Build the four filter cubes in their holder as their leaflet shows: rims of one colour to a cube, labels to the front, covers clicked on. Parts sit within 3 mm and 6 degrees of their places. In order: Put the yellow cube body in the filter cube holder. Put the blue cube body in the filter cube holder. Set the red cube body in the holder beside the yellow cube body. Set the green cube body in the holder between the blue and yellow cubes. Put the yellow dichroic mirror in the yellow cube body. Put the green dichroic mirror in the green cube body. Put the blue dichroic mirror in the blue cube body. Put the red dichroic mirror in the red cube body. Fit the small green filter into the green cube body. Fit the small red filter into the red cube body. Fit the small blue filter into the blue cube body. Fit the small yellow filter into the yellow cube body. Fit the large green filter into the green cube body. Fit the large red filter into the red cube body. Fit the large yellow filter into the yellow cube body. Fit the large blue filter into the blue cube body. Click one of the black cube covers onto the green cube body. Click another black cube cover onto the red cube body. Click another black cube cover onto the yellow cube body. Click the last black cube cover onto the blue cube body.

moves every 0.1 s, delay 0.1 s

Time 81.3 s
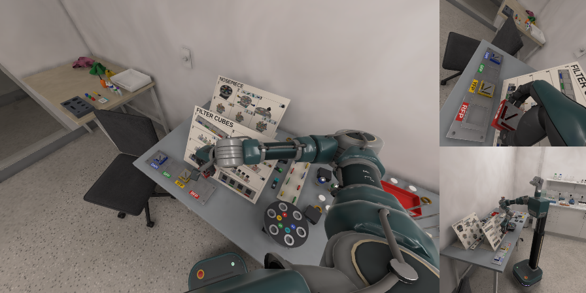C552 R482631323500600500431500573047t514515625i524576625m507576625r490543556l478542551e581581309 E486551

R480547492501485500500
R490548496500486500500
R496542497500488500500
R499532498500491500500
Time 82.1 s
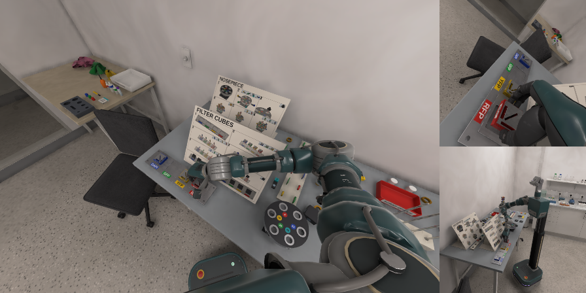C552 R476654322500600500416500555047t515515625i524576625m507576625r490543556l478542551e577589308 E486551

R499508500503501500500
R499515501506502500500
R499518500506501500500
R499513500505501501500
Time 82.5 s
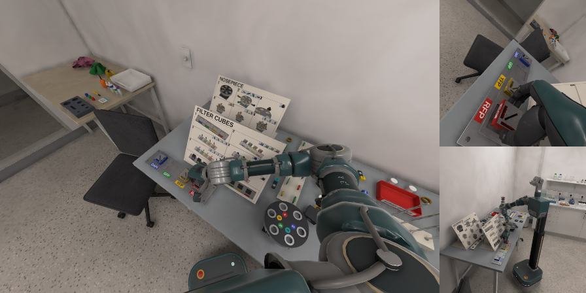C552 R476658322500600505417497556047t515515625i524576625m507576625r490543556l478542551e576593306 E486551

R499510499
R499506499
R500503498
R500501496
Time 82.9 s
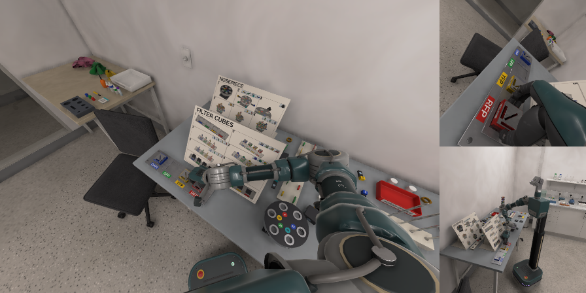C552 R476662322499600508418495556047t515515625i524576625m507576625r490543556l478542551e576595305 E486551

Re501496502
R500500496499500499500
R499500498496499499500
R499501500494500499500
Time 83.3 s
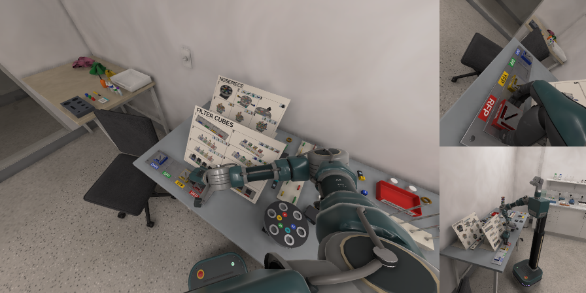C552 R476662322500600506418497556047t515515625i524576626m507576625r490543556l478542551e576594306 E486551

R499501500495500499500t504525495
R499501500496500499500
hold
hold
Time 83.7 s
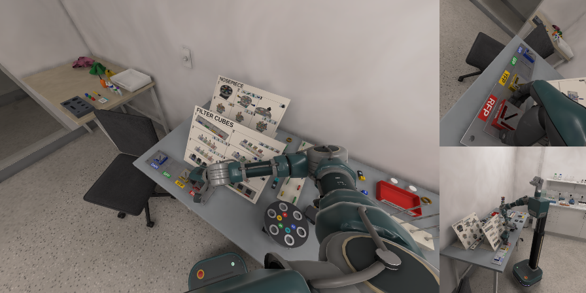C552 R476662322501600500417501556047t515515625i524576626m507576625r490543556l478542551e575592307 E486551

hold
Rt501513498i499493499m500494499
Rt500499500i500499500m500499500
Ri500501500m500501500
Rt500499500i500502500m500502500
Rt500499500i500502500m500502500
Rt500498500i500503500m500503500
Rt500493500i500508500m500508500r500498504l500499503
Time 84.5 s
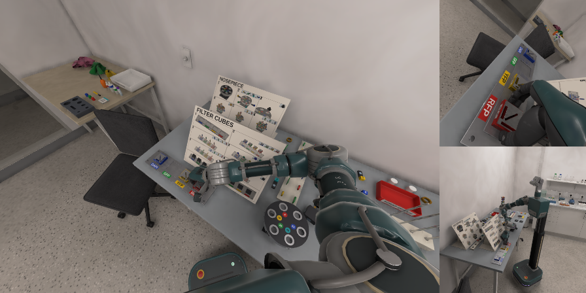C552 R476662322501600500417501556052t515512625i524579626m507579625r490543556l478542551e575592307 E486551

Rt500494500i500508500r500499503
Rr500498507l501498506
Rt500499500r500500504l500499503
R499493499r500500504l500500503
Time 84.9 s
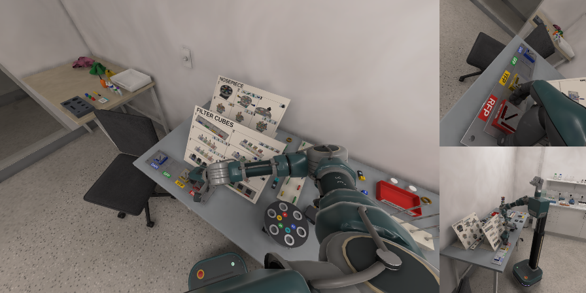C552 R476662322501600500417501556066t515506625i524587626m507586625r490541561l479540556e575592307 E486551

R499481499500501500500r500500502l500500502
R499466499500504500500t500501500r500500502
R500454499500507500500l500500501
R501445500500510500500r500499501l501500501
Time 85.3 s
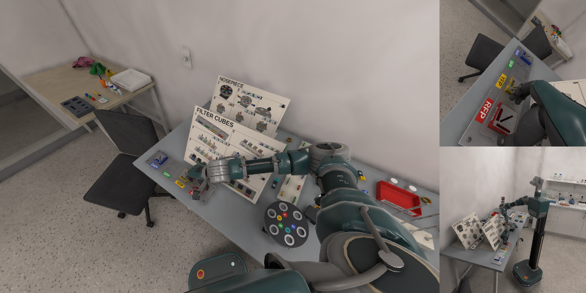C552 R476653322501600499419501559066t515506625i524587626m507587625r490541564l478540558e576588308 E486551

R501442500500511500500r500499501e501477510
R502440500500512500500e499475511
R503440501500511500500r500500501l500499501e498473511
R504440502500511500500
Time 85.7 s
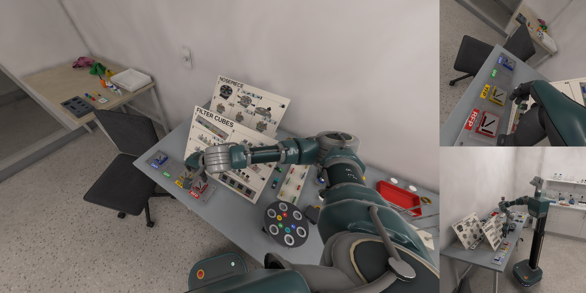C552 R477630322500600500429500571066t515507625i524587626m507587625r490540565l479540559e577579312 E486551

R506441503500511499500
R508441503500512499500
R510441505500512500500
R514443507500511500500e504469503
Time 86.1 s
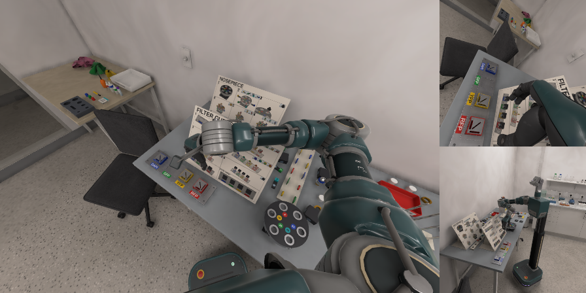C552 R480607324500600500441500581066t515507625i524587626m507587625r490541566l479539560e575569316 E486551

R519445510499511500500e511467499
R527453514499511500500
R536464518500512500500
R545477523500512499500
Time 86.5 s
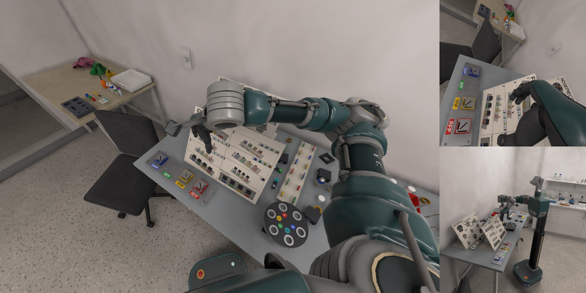C552 R489588329500600499455501589066t515507625i524587626m507587625r490541566l479539560e582559313 E486551

R550489525500512499500
R551497527500511500500
R551500527500511500500
R551500527500511499500
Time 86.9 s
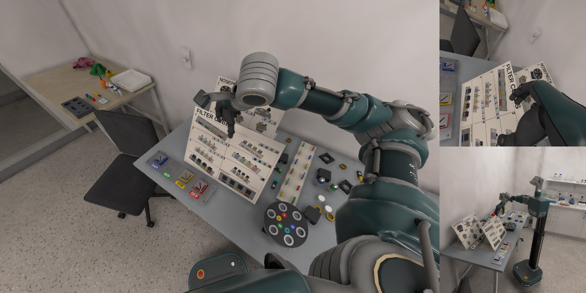C552 R509584340500600499470501595066t515507625i524587626m507587625r490541566l479539560e596558302 E486551

R551500527501512499500
R551500526501512500500
R552500526501511500500
R552500526500511500500
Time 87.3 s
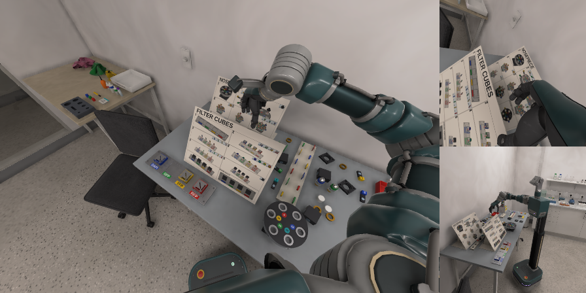C552 R529584351500600499485500599066t515507625i524587626m507587625r490541566l479539560e606558291 E486551

R551500527500512499500
R551499527500512499500
R551500526501511499500
R551500526501511500500
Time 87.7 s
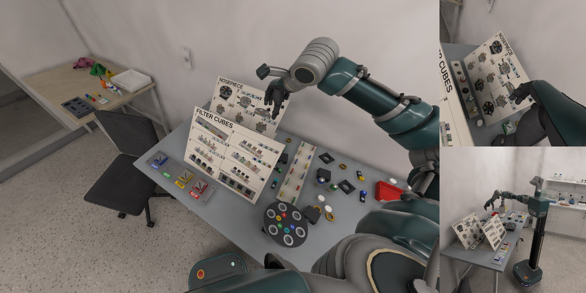C552 R553584364500600499503501600066t515507625i524587626m507587625r490541566l479539560e610557284 E486551

R551500526501512500500
R550504526500512500500
R547514524500511499500
R541527521501511499500
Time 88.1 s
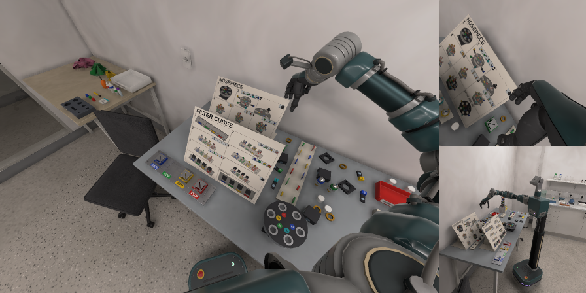C552 R571585373499600499517501599066t515507625i524587626m507587625r490541566l479539560e611557283 E486551

R533540516501512499500
R524549511501512500500
R516555508501511500500e499508502
R511557505501511499500e497508505
